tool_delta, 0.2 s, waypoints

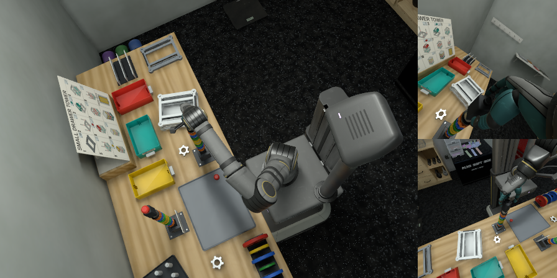R -264 1104 537, -19 98 -6, -26 1 97, 35, tips 13 8 104, 13 72 106, 5 37 60. Base. Camera 2268, -15 92 37, 99 16 0

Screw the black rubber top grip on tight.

R500501500513500429499t500500500i500500499m500499502 B500500500
